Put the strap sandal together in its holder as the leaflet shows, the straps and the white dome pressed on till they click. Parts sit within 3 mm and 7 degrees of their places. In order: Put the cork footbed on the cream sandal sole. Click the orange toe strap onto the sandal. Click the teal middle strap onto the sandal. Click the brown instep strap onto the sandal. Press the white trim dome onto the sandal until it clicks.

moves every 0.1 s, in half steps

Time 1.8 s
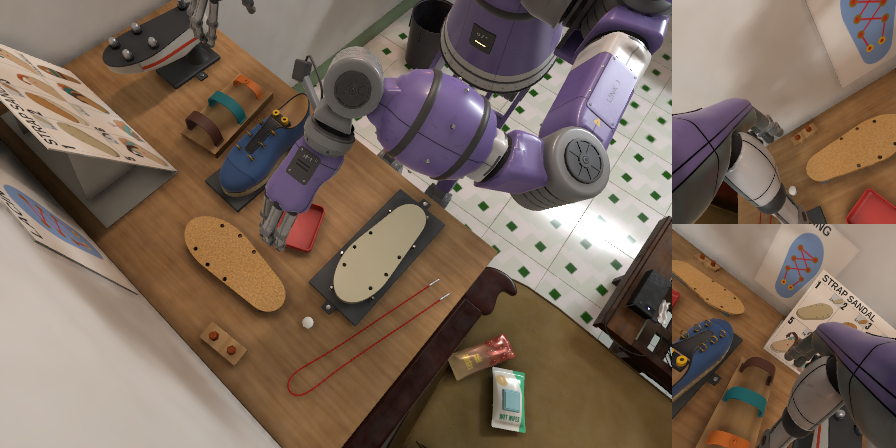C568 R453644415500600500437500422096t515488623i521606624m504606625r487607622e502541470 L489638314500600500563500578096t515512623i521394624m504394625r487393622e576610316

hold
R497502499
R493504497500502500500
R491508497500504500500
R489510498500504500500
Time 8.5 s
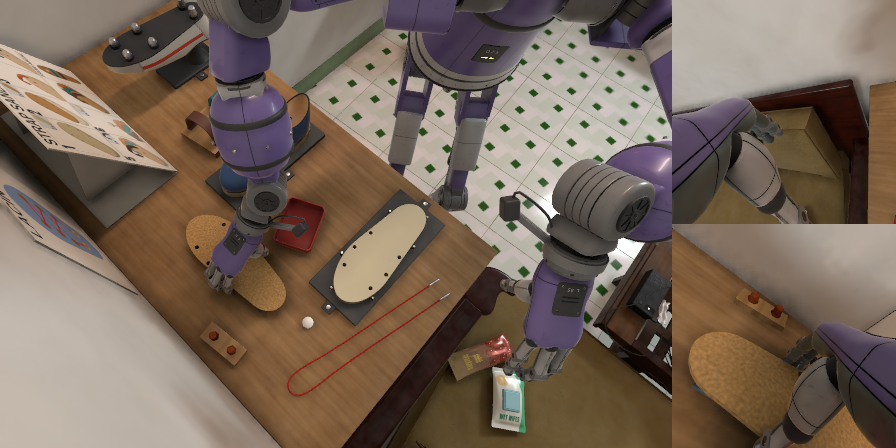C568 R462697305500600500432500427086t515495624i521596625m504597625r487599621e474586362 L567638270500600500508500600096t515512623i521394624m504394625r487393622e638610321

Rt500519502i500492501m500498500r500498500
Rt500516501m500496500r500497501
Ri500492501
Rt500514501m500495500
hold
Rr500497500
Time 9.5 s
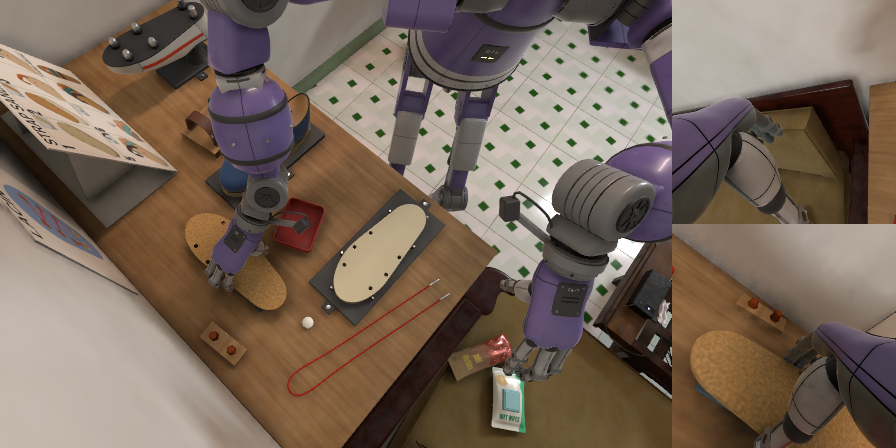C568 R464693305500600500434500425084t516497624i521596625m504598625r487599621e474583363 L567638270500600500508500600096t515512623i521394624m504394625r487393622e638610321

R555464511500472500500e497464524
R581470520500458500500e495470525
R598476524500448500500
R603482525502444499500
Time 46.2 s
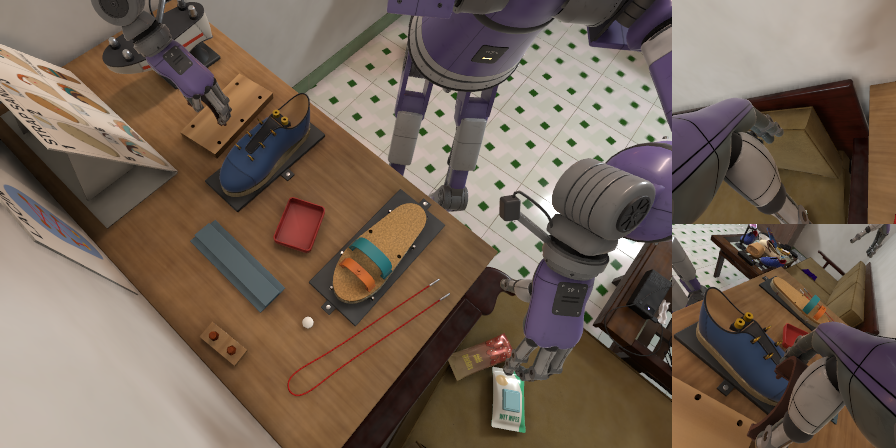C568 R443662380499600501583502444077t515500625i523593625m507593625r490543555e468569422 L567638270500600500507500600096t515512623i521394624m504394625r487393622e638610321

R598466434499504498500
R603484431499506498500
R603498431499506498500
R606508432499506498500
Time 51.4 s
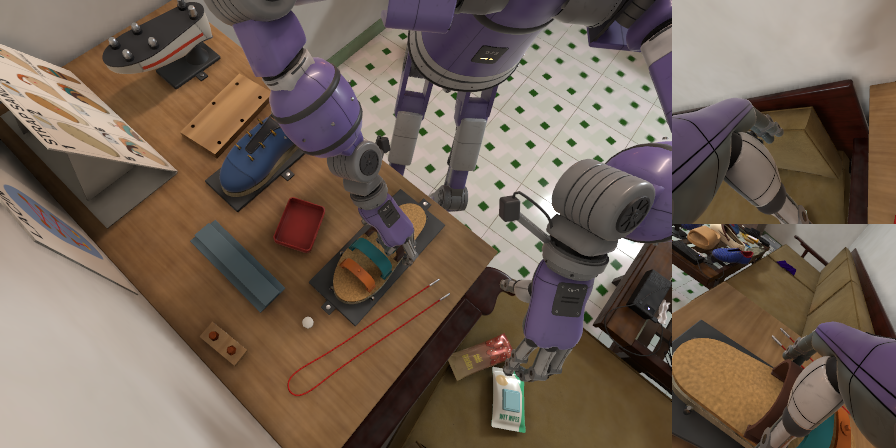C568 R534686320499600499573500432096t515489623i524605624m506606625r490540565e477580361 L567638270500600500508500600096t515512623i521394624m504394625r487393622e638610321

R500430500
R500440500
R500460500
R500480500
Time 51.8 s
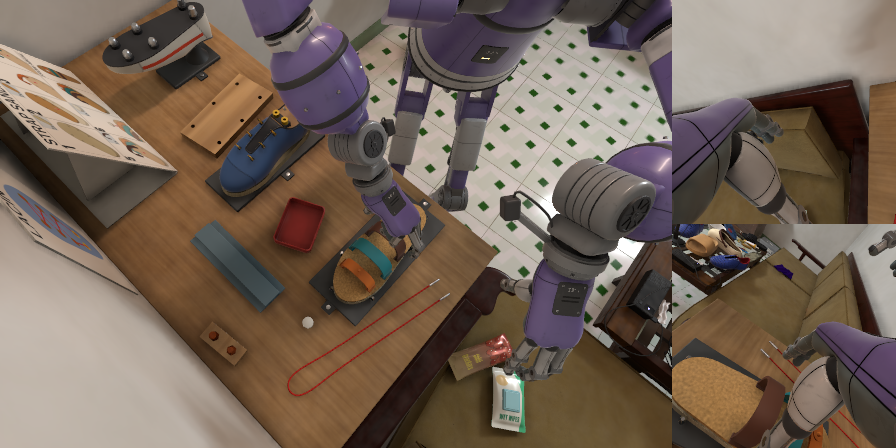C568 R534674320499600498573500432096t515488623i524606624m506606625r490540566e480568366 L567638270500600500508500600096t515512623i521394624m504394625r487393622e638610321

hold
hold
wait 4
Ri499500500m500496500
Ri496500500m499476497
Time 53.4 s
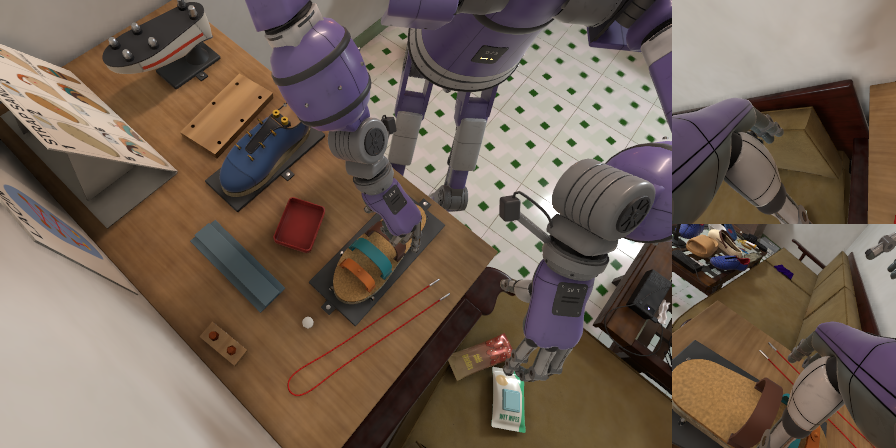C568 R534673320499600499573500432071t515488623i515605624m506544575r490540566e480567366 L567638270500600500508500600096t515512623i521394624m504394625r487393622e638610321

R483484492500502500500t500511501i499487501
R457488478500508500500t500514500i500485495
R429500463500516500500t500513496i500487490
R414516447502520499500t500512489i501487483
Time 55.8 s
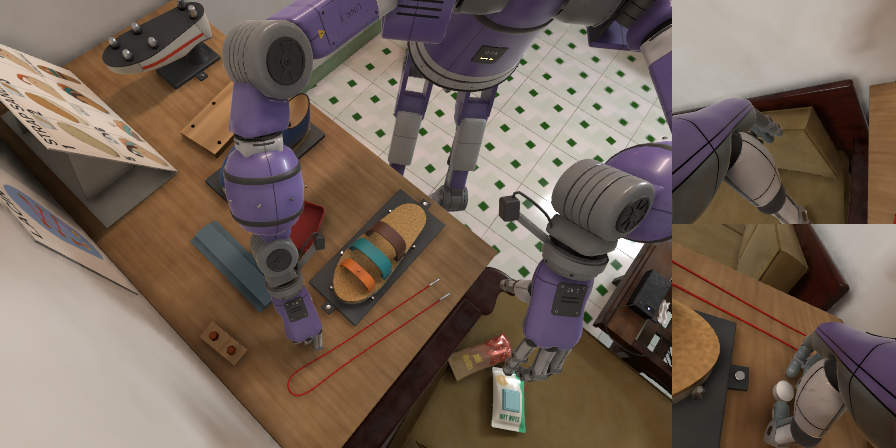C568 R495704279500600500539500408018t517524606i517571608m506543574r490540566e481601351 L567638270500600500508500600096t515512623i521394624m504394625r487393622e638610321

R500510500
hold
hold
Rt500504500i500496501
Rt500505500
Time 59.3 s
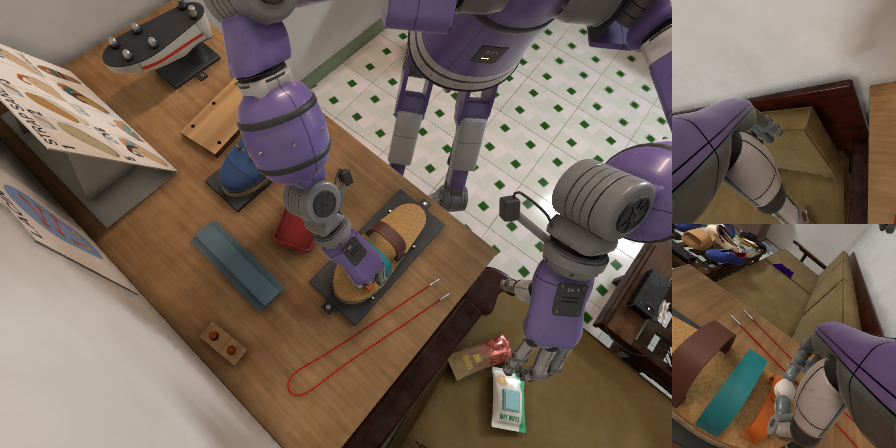C568 R519685302502600500576498435009t517530606i518562608m506544567r490542559e477582360 L567638270500600500508500600096t515512623i521394624m504394625r487393622e638610321

R500514500
R500512500
R500508500
hold
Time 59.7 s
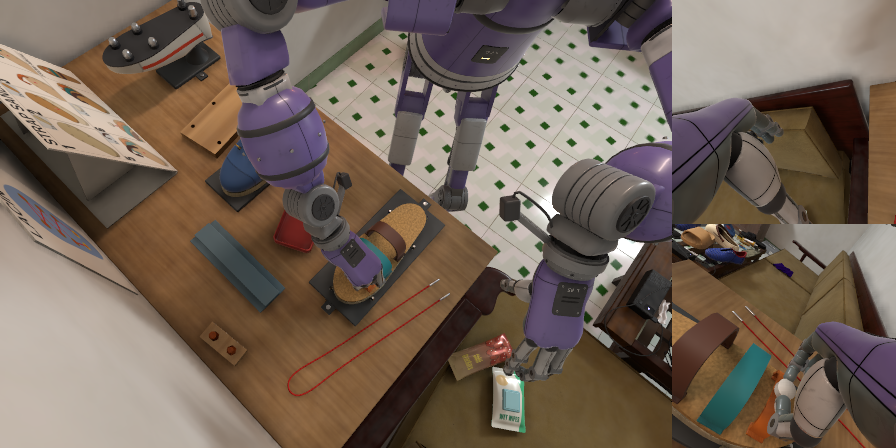C568 R519687302503600499576498435009t517530606i518562607m506544567r490542559e476584360 L567638270500600500508500600096t515512623i521394624m504394625r487393622e638610321

hold
Rt500501500i500498499
R500500500t501500500i500499500
Rt500499500i500501500
R500500500t500498500i500502500
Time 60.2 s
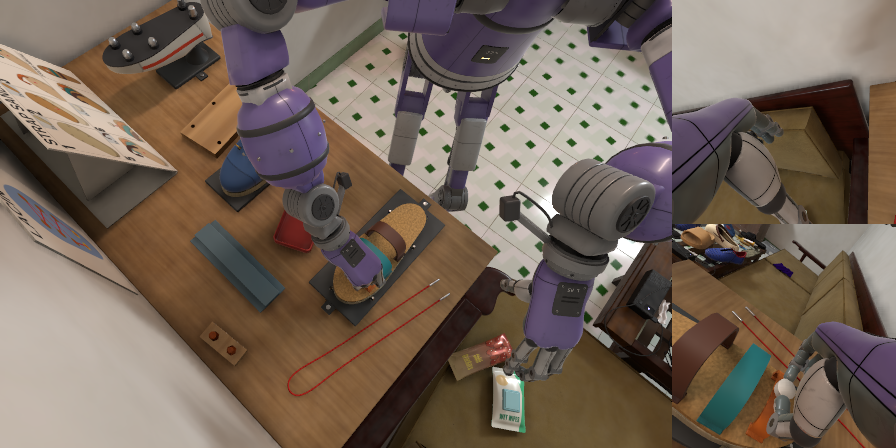C568 R519687302503600499576497435009t518529606i518563608m506544567r490542559e476584360 L567638270500600500508500600096t515512623i521394624m504394625r487393622e638610321

Rt499497501i500502500
Rt499496501i500503500
Rt499497500i499504500m500500501r500500501
Rt500499499m500499504r500499504
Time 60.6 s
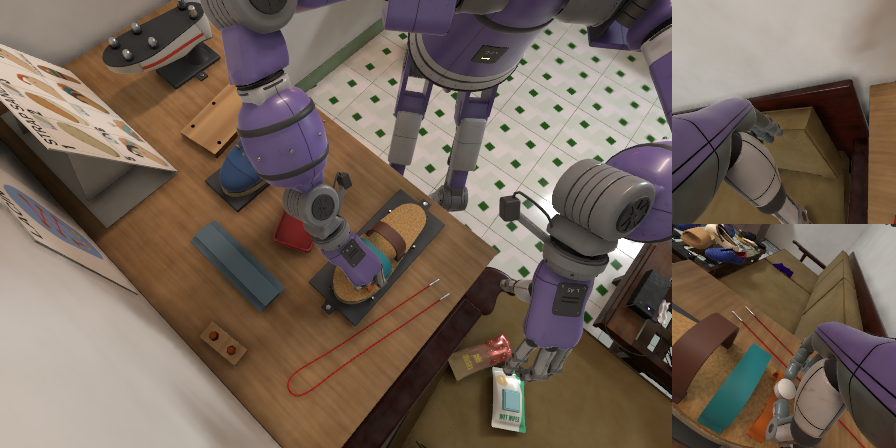C568 R519687302503600499576498435015t517525607i518567608m506544567r490542559e476584360 L567638270500600500508500600096t515512623i521394624m504394625r487393622e638610321

Rm500499505r500499505
Rm500499505r500499505
R500496500m500500504
R500488500r500500502
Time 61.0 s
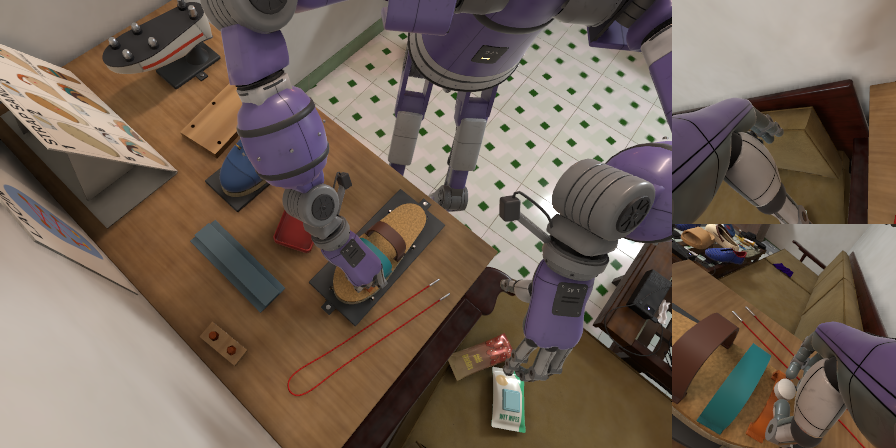C568 R519687302503600499576498435015t517525606i517568608m506543573r490540565e476584360 L567638270500600500508500600096t515512623i521394624m504394625r487393622e638610321

R500480500
R500478500
R500484500t500500501
hold
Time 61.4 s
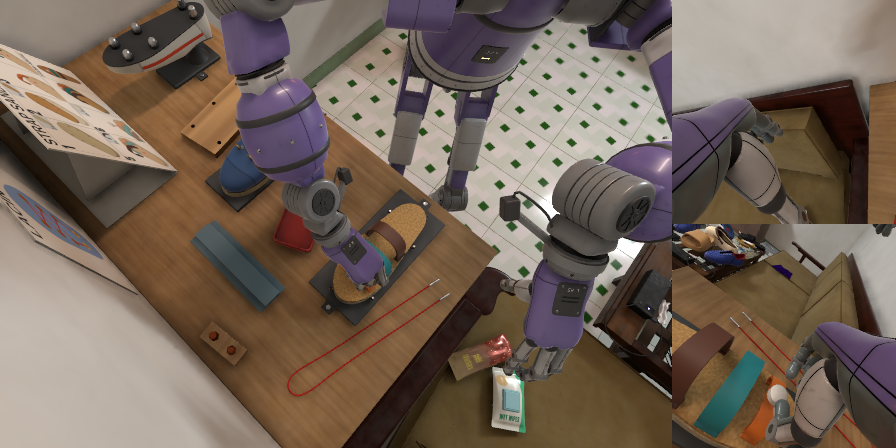C568 R519683302503600499576497435016t517525606i517569608m506543574r490540566e477581361 L567638270500600500508500600096t515512623i521394624m504394625r487393622e638610321

hold
R500500500
hold
Rt501505500i501495500
R500502500
hold
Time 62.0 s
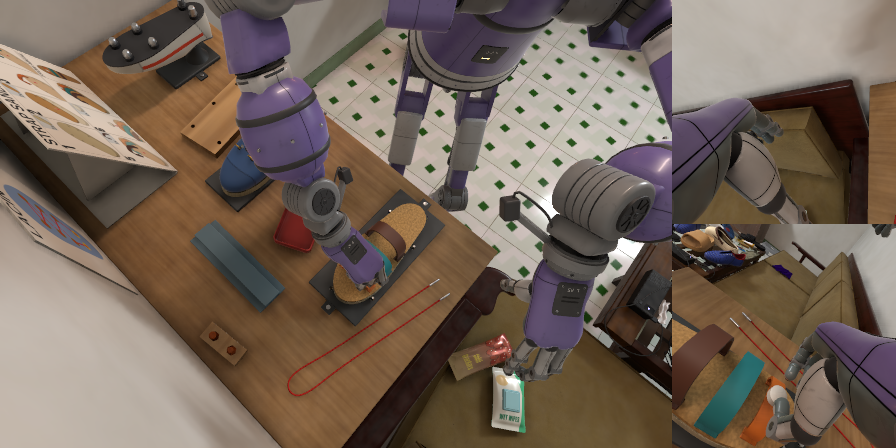C568 R519683302503600499576498435011t518529607i518565608m506543574r490540566e477581361 L567638270500600500508500600096t515512623i521394624m504394625r487393622e638610321

R500502500i500495500
R500502500i500495500
R500504500t499502499i500495500
Rt500503500i501495500
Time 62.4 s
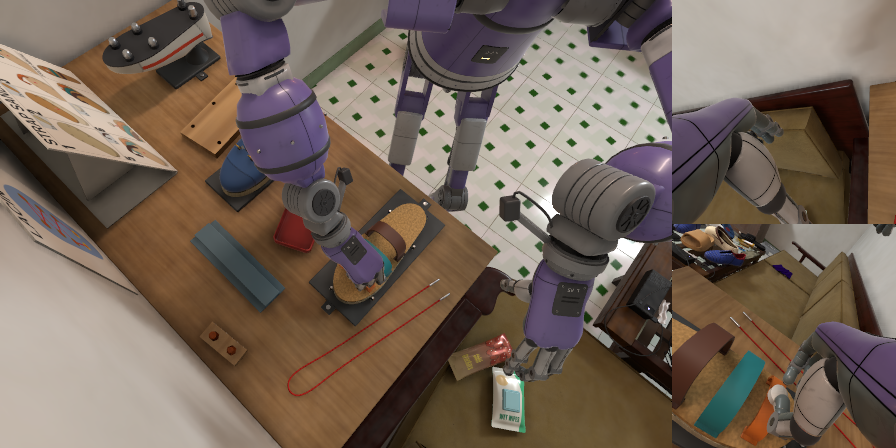C568 R519683302503600499576498435006t518531607i518560608m506543574r490540566e477581361 L567638270500600500508500600096t515512623i521394624m504394625r487393622e638610321

R500502500t500504500i501495500
R500502500t500504500i501495500
R500504500i500495500
R500506500t500503500i500495500
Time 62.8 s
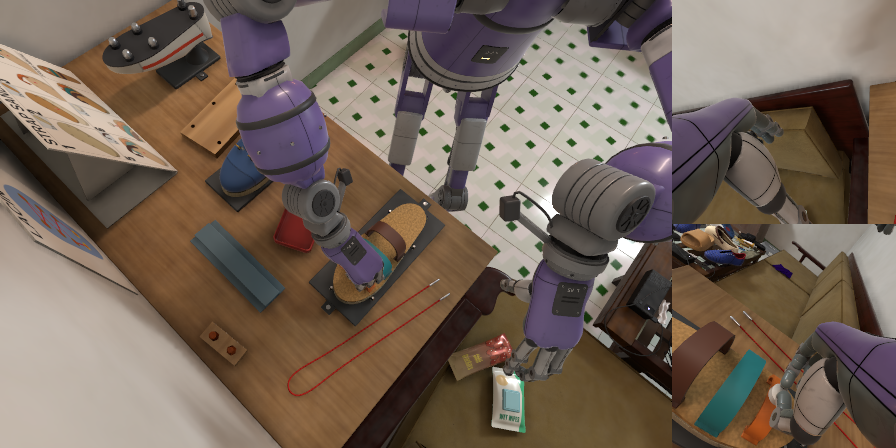C568 R519684302503600499576498435000t518535606i519554608m506543574r490540566e477582360 L567638270500600500508500600096t515512623i521394624m504394625r487393622e638610321

R500512500t500503500i500497500
R500516500t500503500
R498522501t500503500
R497524502t500503501
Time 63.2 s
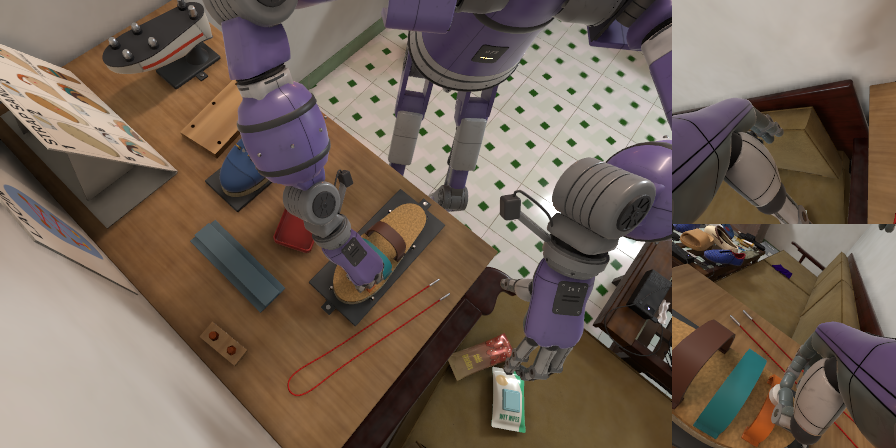C568 R520685302503600499576497435000t518538605i519551607m506543574r490540566e477583360 L567638271500600500508500600096t515512623i521394624m504394625r487393622e638610321

hold
hold
R498508504t500497502i499507502
R498492504t500490503i498515501
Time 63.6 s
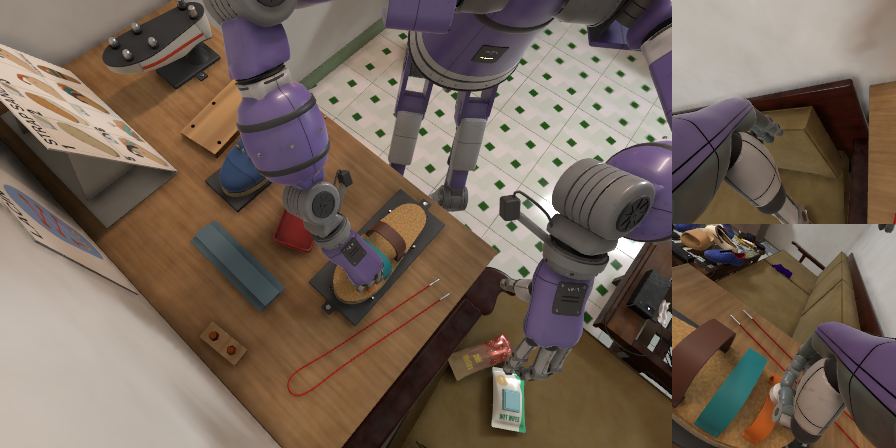C568 R519685302503600499576498435000t517539606i519554607m506544574r490540566e477583360 L567638270500600500507500600096t515512623i521394624m504394625r487393622e638610321

R499460503t500483502i497523500
R504426502t499479500i497522499
R509412513t498484502i497516503
R515416526t497485509i498513512
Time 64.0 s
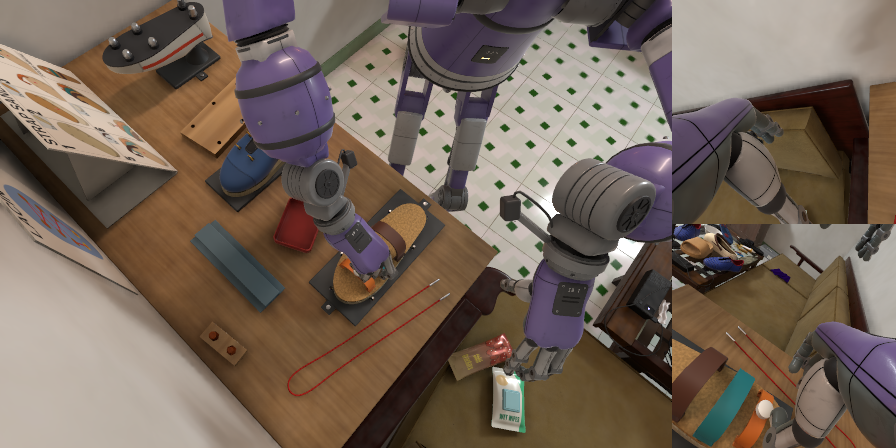C568 R521670304503600499576497435031t516516608i515580609m506544574r490540566e479571364 L567638270500600500508500600096t515512623i521394624m504394625r487393622e638610321

R520422537t498487515i499512518
R524436544t499485514i500515513
R520454537t501482508i501512506
R514472524t503483501i501510500
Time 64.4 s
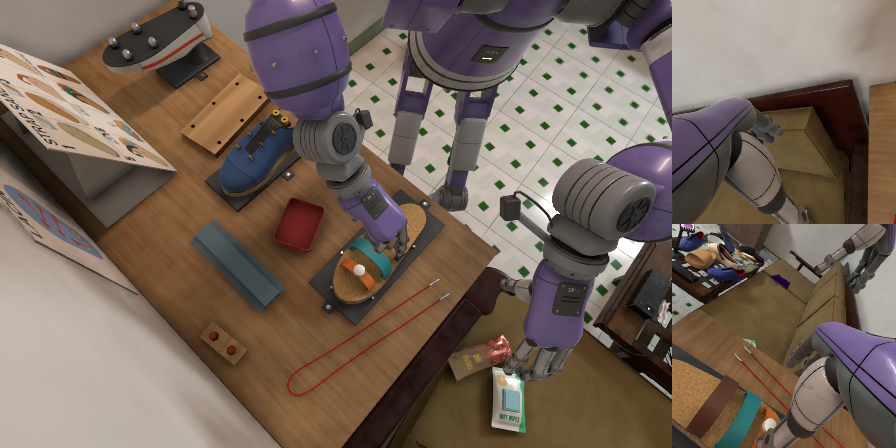C568 R525657312502600499576497435061t515495625i515599625m506544574r490540566e482558373 L567638270500600500508500600096t515512623i521394624m504394625r487393622e638610321

R507488510t501489499i501509498
Rt499495499
hold
hold
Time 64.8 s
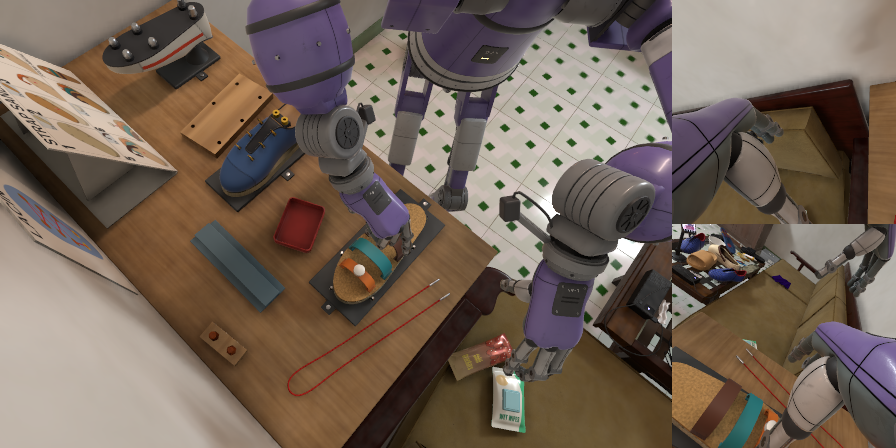C568 R525656313503600499576498435072t515488623i516606623m506544574r490540566e483557374 L567638270500600500508500600096t515512623i521394624m504394625r487393622e638610321

hold
hold
hold
hold
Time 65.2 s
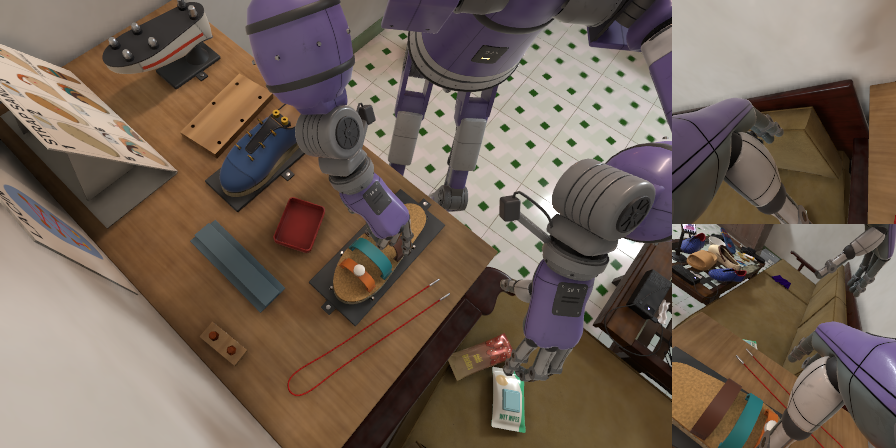C568 R525656313503600499576498435072t515488623i516606623m506544574r490540566e483557374 L567638270500600500508500600096t515512623i521394624m504394625r487393622e638610321

hold
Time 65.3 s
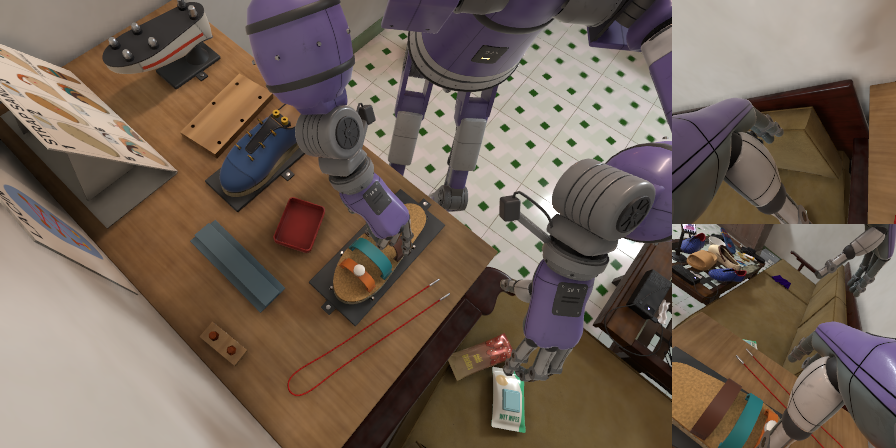C568 R525656313503600499576498435072t515488623i516606623m506544574r490540566e483557374 L567638270500600500508500600096t515512623i521394624m504394625r487393622e638610321

hold
hold
hold
hold
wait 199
done
